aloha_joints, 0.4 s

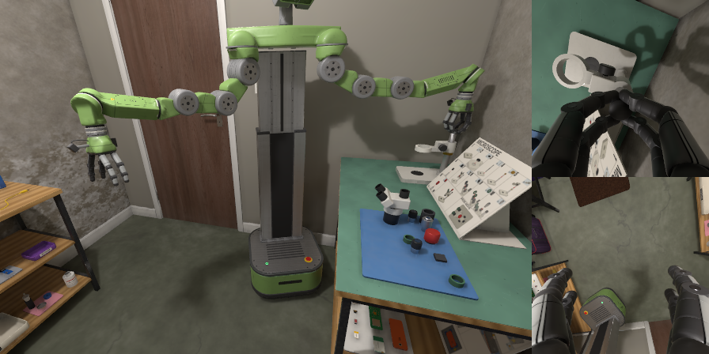R joints 58 44 41 17 146 122 -153, 432 -696 998, 15 2 -99, -58 -81 -10, 126, tips 18 -74 147, 18 74 147, -18 74 147, -18 -74 147. L joints 81 62 13 30 131 133 -45, 181 814 1021, 0 0 -100, 9 100 0, 0, tips 21 5 143, 18 -9 144, -18 -6 144, -18 9 144. Torso joints 731. Base. Camera 1268 -224 1348, -90 9 -42, 11 99 -3
[1.412, 1.082, 0.228, 0.524, 2.288, 2.324, -0.784, 0.00, 0.021, 0.005, 0.143, 0.018, -0.009, 0.144, -0.018, -0.006, 0.144, -0.018, 0.009, 0.144, 1.016, 0.776, 0.709, 0.295, 2.546, 2.132, -2.672, 1.00, 0.018, -0.074, 0.147, 0.018, 0.074, 0.147, -0.018, 0.074, 0.147, -0.018, -0.074, 0.147, 0.731, 0.000, 0.000, 0.000]

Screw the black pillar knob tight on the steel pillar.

[1.413, 1.047, 0.332, 0.432, 2.322, 2.271, -1.595, 0.00, 0.018, -0.005, 0.137, 0.018, 0.012, 0.132, -0.018, 0.013, 0.133, -0.018, -0.015, 0.132, 1.016, 0.774, 0.708, 0.296, 2.548, 2.129, -2.670, 1.00, 0.018, -0.074, 0.147, 0.018, 0.074, 0.147, -0.018, 0.074, 0.147, -0.018, -0.074, 0.147, 0.732, 0.000, 0.000, 0.000]
